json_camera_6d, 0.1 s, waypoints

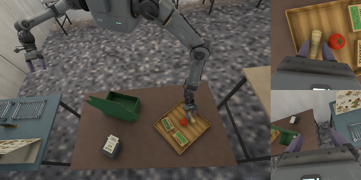R -682 -145 938, 19 96 22, -96 14 23, 94. L 444 211 1067, 25 87 43, -96 28 0, 45. Base. Camera 1107, -14 -52 -84
{"right": {"position": [-0.682, -0.145, 0.938], "rotation": [-0.185, 0.258, -0.948, -0.963, 0.142, 0.227], "gripper": 0.094}, "left": {"position": [0.444, 0.211, 1.067], "rotation": [0.117, 0.412, -0.904, -0.961, 0.276, 0.002], "gripper": 0.045}, "base": [0.000, 0.000, 0.000]}

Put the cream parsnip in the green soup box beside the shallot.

{"right": {"position": [-0.682, -0.145, 0.938], "rotation": [-0.186, 0.258, -0.948, -0.963, 0.143, 0.227], "gripper": 0.094}, "left": {"position": [0.447, 0.218, 1.073], "rotation": [0.120, 0.415, -0.902, -0.961, 0.278, 0.000], "gripper": 0.037}, "base": [0.000, 0.000, 0.000]}
